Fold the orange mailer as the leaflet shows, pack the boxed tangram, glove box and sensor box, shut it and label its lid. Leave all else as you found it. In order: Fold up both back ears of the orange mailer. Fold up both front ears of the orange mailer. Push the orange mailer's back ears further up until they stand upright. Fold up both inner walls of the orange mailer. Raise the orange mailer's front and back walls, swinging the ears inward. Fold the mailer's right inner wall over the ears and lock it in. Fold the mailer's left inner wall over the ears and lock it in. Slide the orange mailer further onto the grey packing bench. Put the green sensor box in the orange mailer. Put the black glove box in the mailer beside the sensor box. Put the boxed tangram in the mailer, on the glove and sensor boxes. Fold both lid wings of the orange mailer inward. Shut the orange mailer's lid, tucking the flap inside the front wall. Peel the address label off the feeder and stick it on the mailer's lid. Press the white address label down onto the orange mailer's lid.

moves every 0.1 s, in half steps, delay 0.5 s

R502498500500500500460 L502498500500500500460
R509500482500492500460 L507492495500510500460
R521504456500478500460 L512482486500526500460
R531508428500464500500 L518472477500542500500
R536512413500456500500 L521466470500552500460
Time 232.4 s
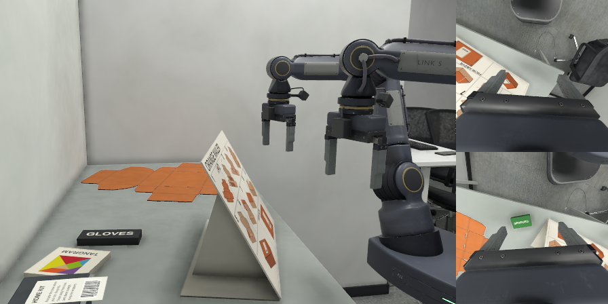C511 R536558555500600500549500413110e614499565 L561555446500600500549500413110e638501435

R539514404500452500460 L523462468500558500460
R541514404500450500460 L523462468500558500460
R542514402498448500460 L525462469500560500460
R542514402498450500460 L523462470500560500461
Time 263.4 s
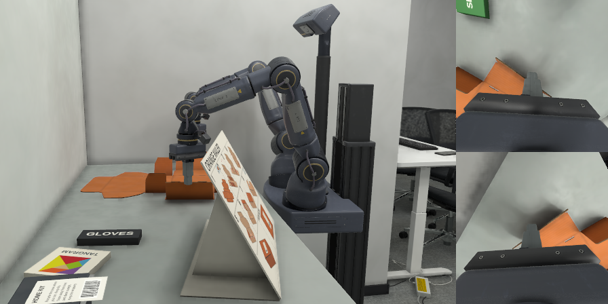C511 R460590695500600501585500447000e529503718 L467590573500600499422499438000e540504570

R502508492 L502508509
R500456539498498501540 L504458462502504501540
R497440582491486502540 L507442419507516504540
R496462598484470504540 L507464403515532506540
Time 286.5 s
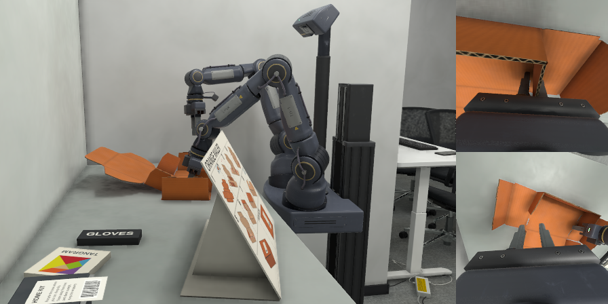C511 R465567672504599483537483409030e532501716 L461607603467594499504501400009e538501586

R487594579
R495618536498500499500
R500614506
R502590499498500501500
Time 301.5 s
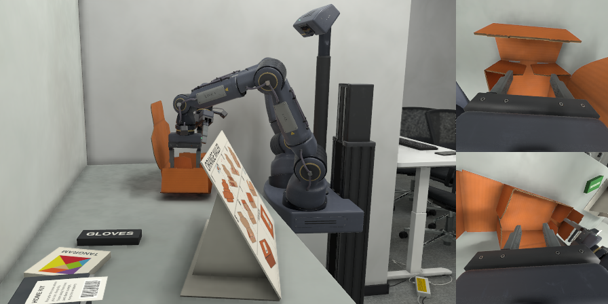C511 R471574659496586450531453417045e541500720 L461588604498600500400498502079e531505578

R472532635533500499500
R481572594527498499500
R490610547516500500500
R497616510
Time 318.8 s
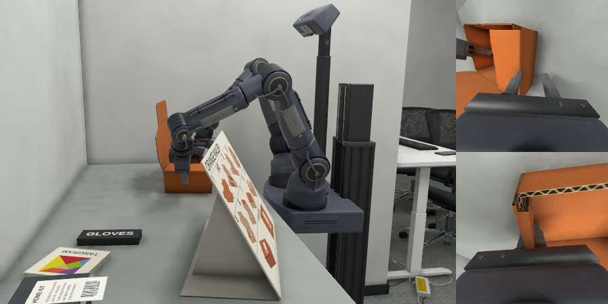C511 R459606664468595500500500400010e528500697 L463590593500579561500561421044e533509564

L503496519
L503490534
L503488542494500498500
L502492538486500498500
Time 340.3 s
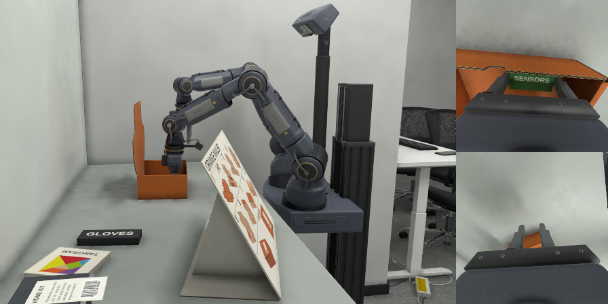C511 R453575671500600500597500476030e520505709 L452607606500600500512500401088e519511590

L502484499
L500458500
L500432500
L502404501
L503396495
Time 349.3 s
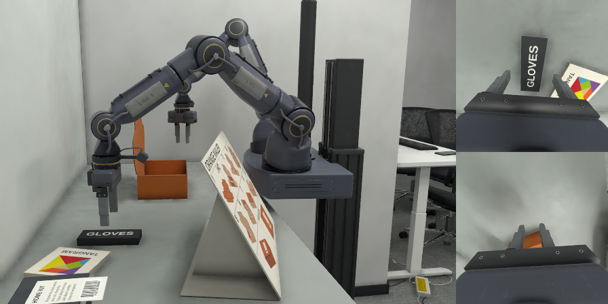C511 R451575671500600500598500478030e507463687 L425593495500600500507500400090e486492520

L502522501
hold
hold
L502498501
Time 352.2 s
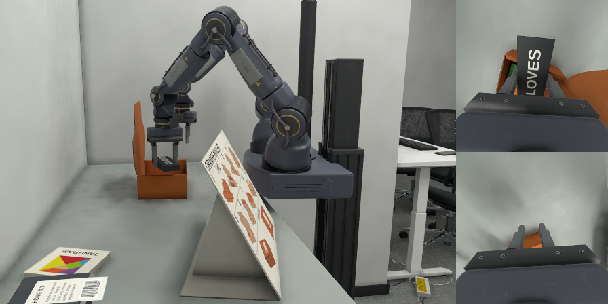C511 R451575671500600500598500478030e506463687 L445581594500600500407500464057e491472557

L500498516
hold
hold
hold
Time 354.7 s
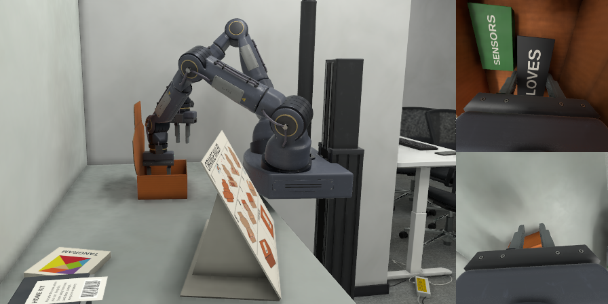C511 R451575671500600500598500478030e506463687 L435608619500600500401500489057e475496577

L502474499
L506446500
L514410502
L521392497500500500515
L531390477500496500500
L537410452500488500500
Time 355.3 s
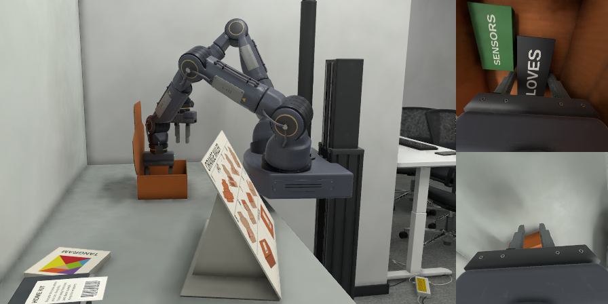C511 R451575671500600500598500478030e506463687 L435608619500600500401500489069e475496577

L534444416500482500500
L527476389501476498500
L520496375501472498500
L518500375500472500500
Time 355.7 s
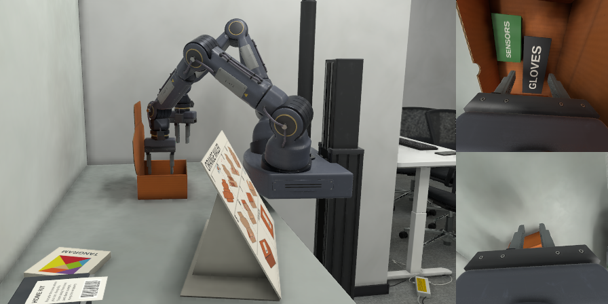C511 R451575671500600500598500478030e506463687 L438589619500600500401500489069e483482571

L520500375500474500500
L520500375500474500500
L520500377500474500500
L517502378500472500500
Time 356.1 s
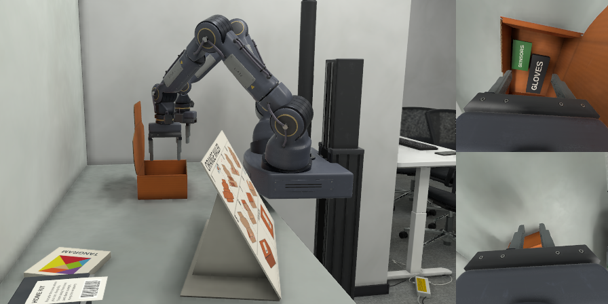C511 R451575671500600500598500478030e506463687 L443580604500600500402500478084e489474561

L509504378500470500500
L497506375501466502500
L480510377500464506500
L467512380502460509500
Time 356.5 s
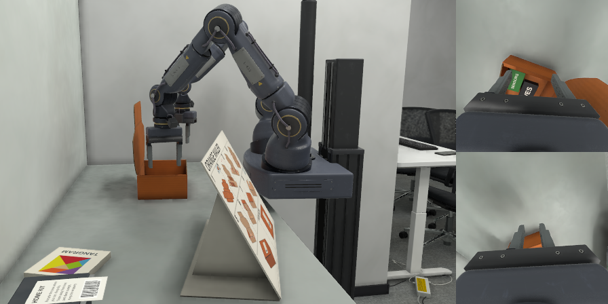C511 R451575671500600500598500478030e506463687 L447580576500600501410500457084e498468544

L460514384504460509500
L460514384504460509500
L460516382503460511500
L460514384501460511500
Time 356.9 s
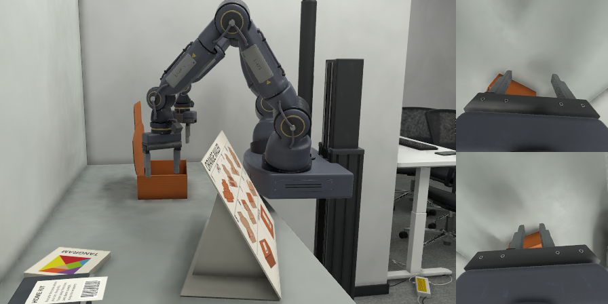C511 R451575671500600500598500478030e506463687 L448581551498600501421500438084e503468534

L460514382501460511500
L460514384504458509500
L462514385504460509500
L458514382503458511500
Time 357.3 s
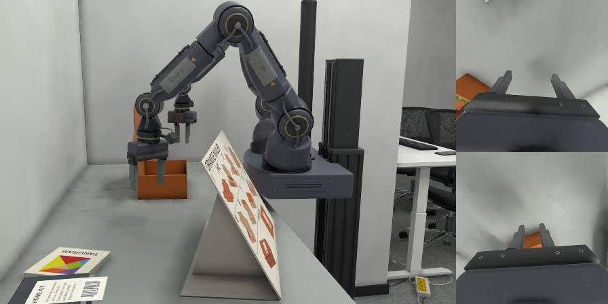C511 R451575671500600500598500478030e506463687 L440584527492600502442497418084e502472525

L458514382503460511500
L458514382503458511500
L461514380503458511500
L462514385501460511500
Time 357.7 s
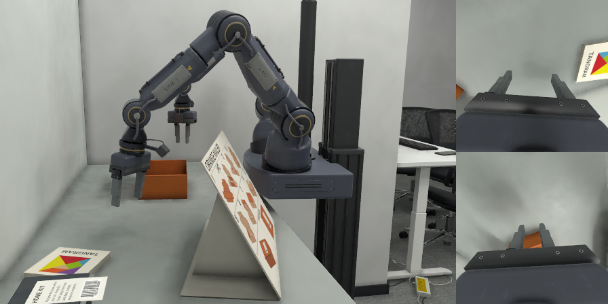C511 R451575671500600500598500478030e506463687 L432587506485599501465496406084e499478519

L467512403502468509500
L473508423500474506500
L486502459501484504500
L495498486
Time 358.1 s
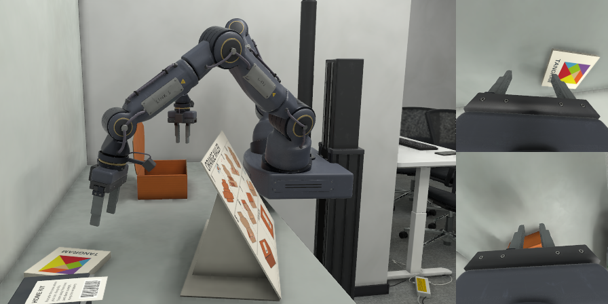C511 R451575671500600500598500478030e507463687 L422591478478597498498498400084e493493509

L502498501
hold
hold
hold
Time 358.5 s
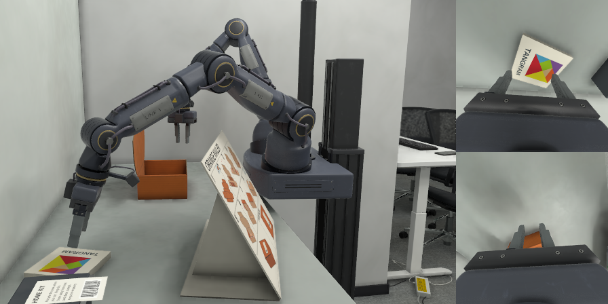C511 R451575671500600500598500478030e507463687 L416593459474596495519500402084e490505504

L501496502
L501496504
hold
hold
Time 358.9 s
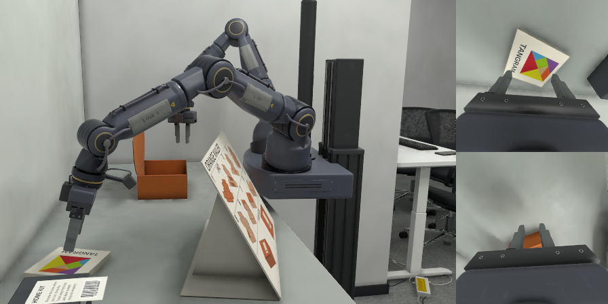C511 R451575671500600500598500478030e507463687 L416593459473596495520500402084e490505504

hold
L501518502
L501540502
L501550502
L501544502
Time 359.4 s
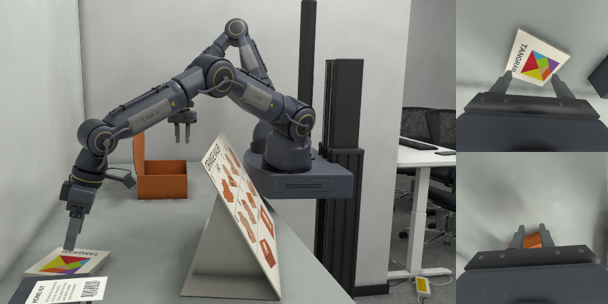C511 R451575671500600500598500478030e506463687 L416593459473596495520500402084e490505504

L501532502
L502522507
L507510520
L516510541500498500500
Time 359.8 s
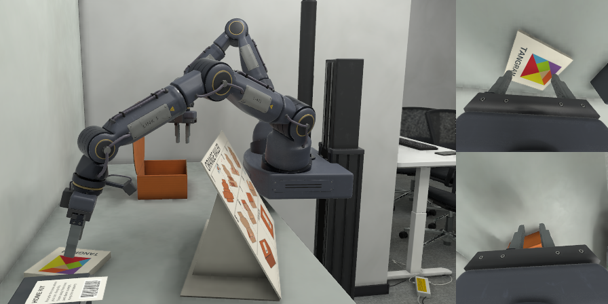C511 R451575671500600500598500478030e506463687 L416600459473596495520500402084e489508503

L527510569501494498500
L537510588501492498500
L542510600501492498500
L542510600501494498500
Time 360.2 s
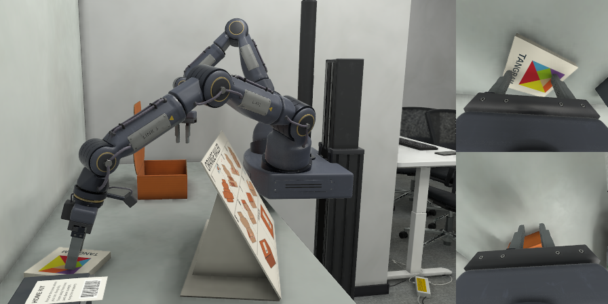C511 R451575671500600500598500478030e506463687 L416604460472596494521500402083e488510503

L542510600501494498500
L542510600501492498500
L544510602501492496500
L543510598501494496500
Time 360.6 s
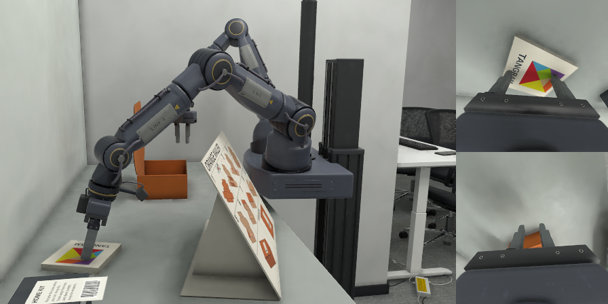C511 R451575671500600500598500478030e506463687 L421604475472596492526500403083e490497509

L542510600501494496500
L543510598501492498500
L544510600501492498500
L545510598501492496500
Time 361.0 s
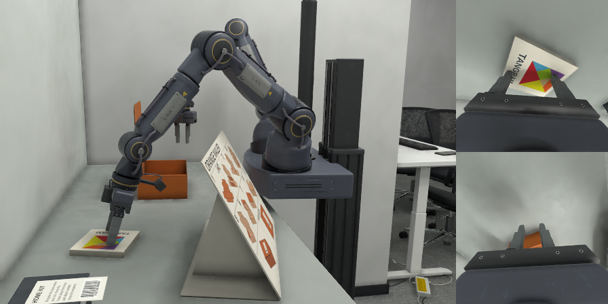C511 R451575671500600500598500478030e506463687 L428604494472596491531500405083e490487520

L542510600501492496500
L542510600501492496500
L543510598501494498500
L543510598501492498500
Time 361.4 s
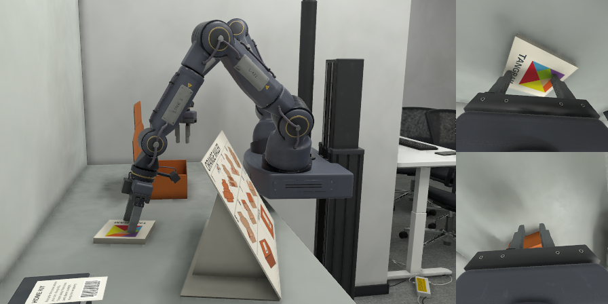C511 R451575671500600500598500478030e506463687 L436604513473596489536500407083e489480533

L543510598501492498500
R502498494500498500470 L543510596501492496500
R501502463500496500500 L538510578501494496500
R498504427500492500500 L529506557501496498500
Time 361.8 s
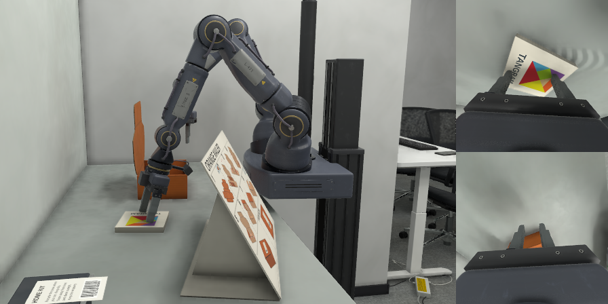C511 R451575671500600500598500478030e506463687 L443604532474596488541500409083e488476550

R499506394500490500500 L517494531501498498500
R497508377499488502500 L510480511501504498460
R499508369499488502500 L503478488499528496460
R499508369500488500500 L502486476496556491460
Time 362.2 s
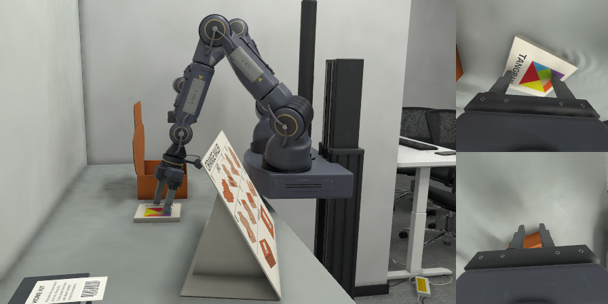C511 R451575669500600500598500479030e506463686 L450604550475596487546500411083e490474568

R498508371500488500500 L502494468495574488500
R498510373500488500500 L502496468493580488460
R498508371498486499500 L503494466493584488460
R499508376498486499500 L503494466493582488460
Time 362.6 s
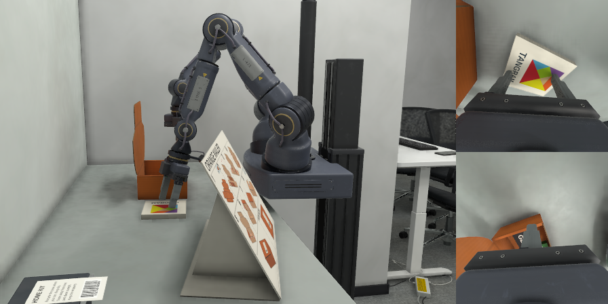C511 R450577649500600500599500486000e500464680 L452602554475596487544500410084e492473572

R498508371498486501500 L503494464495584488469e512508412
R498510373499488502500 L505496464495582488500e512512422
R498510373500488500500 L505494464493582488500e513514427
R499514378500488500500 L505494464493582488500e511516435
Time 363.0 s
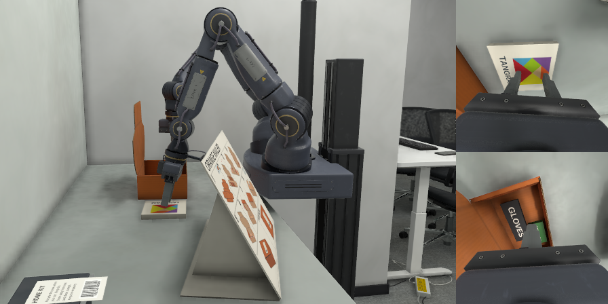C511 R449579622500600501600500495000e490467667 L452601548479598495493494400038e493470555

R499540394498490499500 L505494464493582488500
R499568423498492501500 L505496466495578488500
R499584454 L504494468495574488500
R500574484 L503496474494560490500
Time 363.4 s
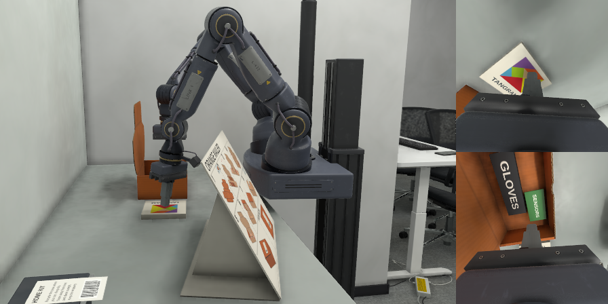C511 R449581593500600500600500505000e482475646 L453599539488599502433493426000e497472534

R502546501 L504496486495536495500
R501516504 L503498497498514499500
L502498501500502500500
hold
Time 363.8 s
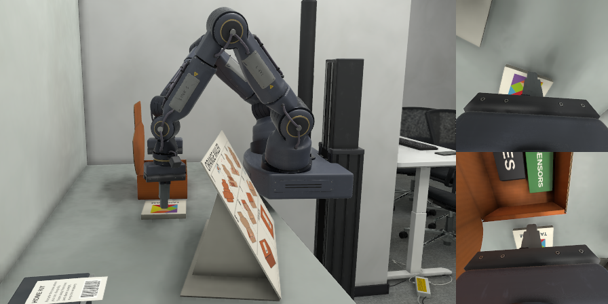C511 R448593575500600500599500511000e476486631 L453599532498600502404498473000e499475524

hold
R504518493 L502518507
R508536486500502500500 L501538513499500502500
R508548486 L501548513
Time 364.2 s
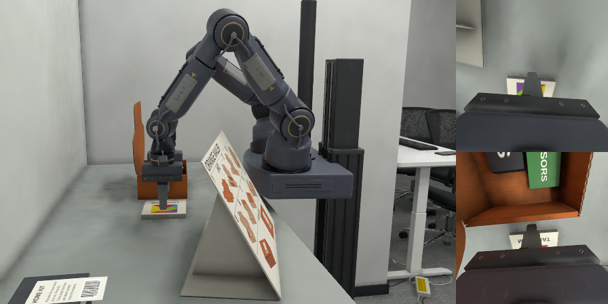C511 R448599575500600500599500511000e475489629 L454598529500600500401500489000e499476522

R504542491 L499542510
R503526490 L501526513
R504510486 L502510517
R504500486 L500500516
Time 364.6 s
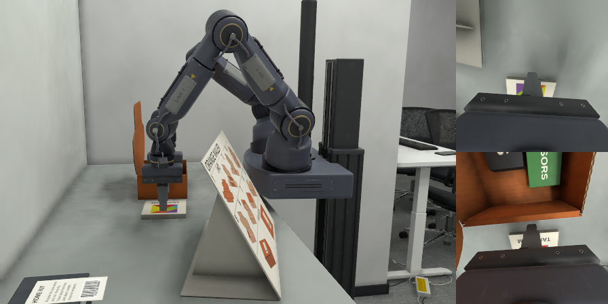C511 R448601574500600500599500511000e475490628 L454601530500600500401500489000e498477522

R505498489 L500498516
R502492492 L499492512
R502482492 L501484513
R504462493 L501462511
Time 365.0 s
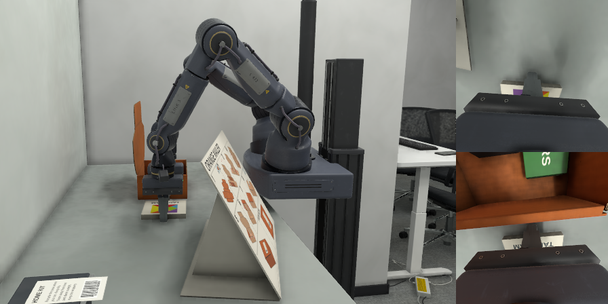C511 R449608571500600500599500510000e473495623 L453608532500600500401500489000e492482523

R506440493 L501442511
R503414495 L498416514
R501400502 L499402520
R497404526 L495404544
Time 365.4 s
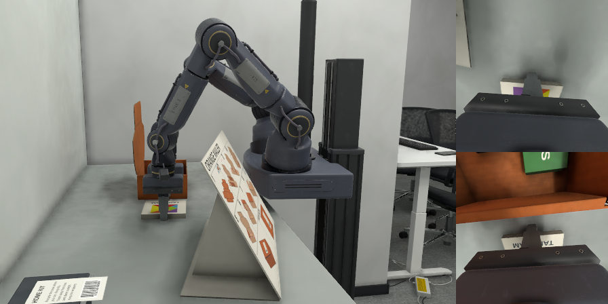C511 R449607570500600501600500510000e474496622 L453607533500600499401500489000e492481525

R494422554 L492422572
R490450578 L486452595
R488474592 L484476609502500501500
R488490600 L486492618
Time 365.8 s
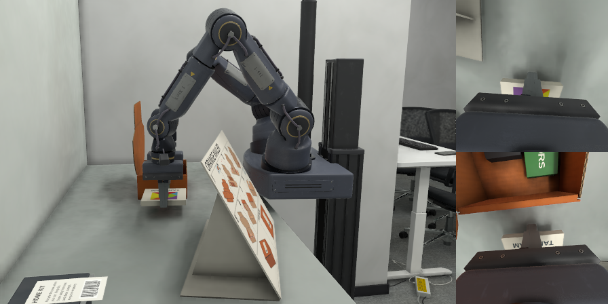C511 R449596571500600501600500510000e476490625 L453595534500600499401500489000e498475525

R486496602 L486496618
R488496600 L486498618
R486498600498498499500 L486498616
R486498600 L486498618
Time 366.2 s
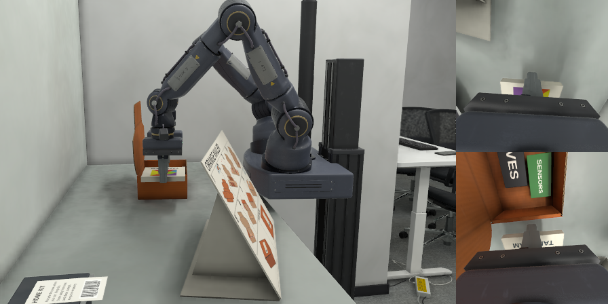C511 R447583583500600501600500510000e479480637 L451583547500600499401500489000e505468529

R487498598 L486498616502498501500
R489498588 L487498606
R491498576 L490498594
R494498554 L492498572
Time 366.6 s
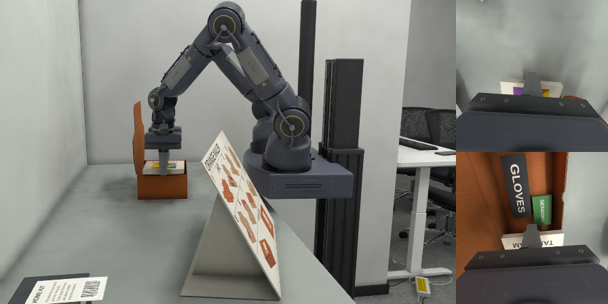C511 R444582608500600501599500510000e481474655 L448582571500600499401500489000e496470542

R497496536 L494496554
R500496516 L497496534
hold
hold
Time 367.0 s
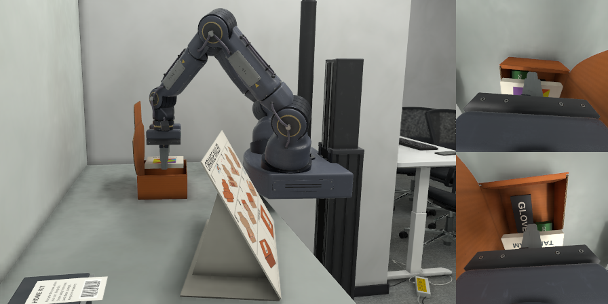C511 R441583625500600501599499510000e483472665 L445583589500600498401500488000e492472551

hold
R501516490 L498516508
R496536491 L496536507
R492558490 L492558508
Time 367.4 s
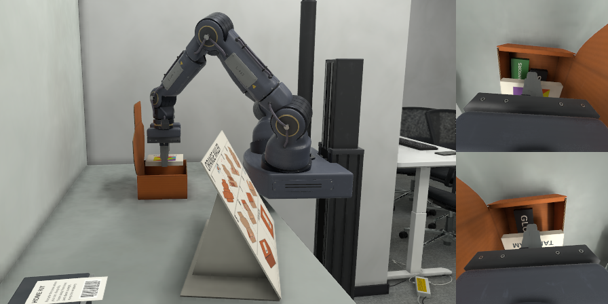C511 R440583633500600501599499510000e485472671 L444583597500600498401500488000e489474557

R490568489 L490568508
R494564490 L490564508
R494550490 L492550508
R498534491 L496534507
R500522492 L500522506
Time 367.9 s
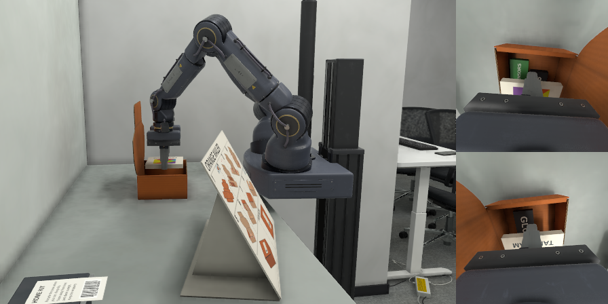C511 R439588633500600501599499510000e480475669 L443588597500600499401500488000e486477559

R502510501 L502510499
R501500511 L503500488
R501496513
L502496492
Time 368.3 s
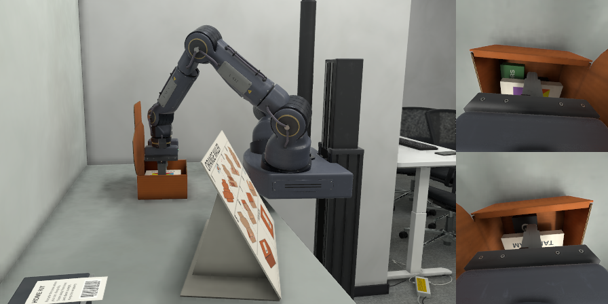C511 R437600633501600501599499510000e474482666 L441600596500600499401500488000e480484562

hold
hold
hold
hold
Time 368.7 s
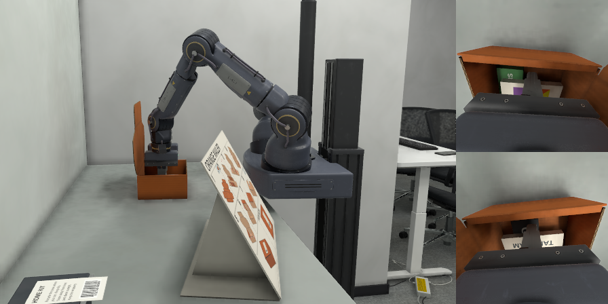C511 R437602634500600500599500511000e474482667 L442602595500600499401500488000e480484561

L501500498
L501500496
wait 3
R507468504 L509468498
R513436507 L516436494
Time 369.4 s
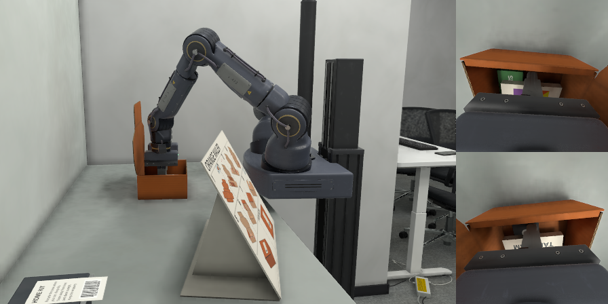C511 R437602635500600500599500511000e474482668 L441602595500600500401500488000e480484560

R520406511 L521406491
R521396516500500500540 L520398487500500500540
R504404532500500500540 L512404470500500500540
R487420548501500498540 L501420449501500498540
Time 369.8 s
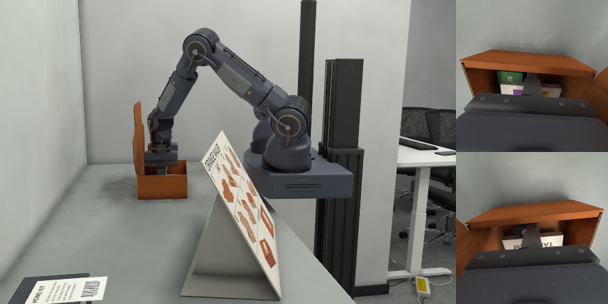C511 R437601635501600500599499511000e475481668 L442601594500600500401500488000e481483560

R473418565501500498540 L490418429501500496540
R469408572501500498536 L486408420501500498530
R464400575501500498500 L483400415501500498500
R456402567 L475402423
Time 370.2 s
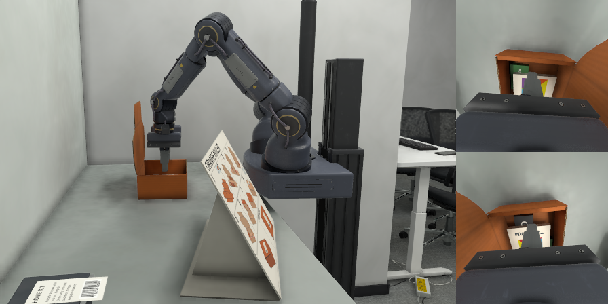C511 R440581639500600500599500511000e487471675 L445581591499600500401499488002e492472553

R430414538501500496500 L441414448499500496500
R410434504 L413434475499500496500
R416470480501500496500 L414470498499500496500
R438498476 L434498508
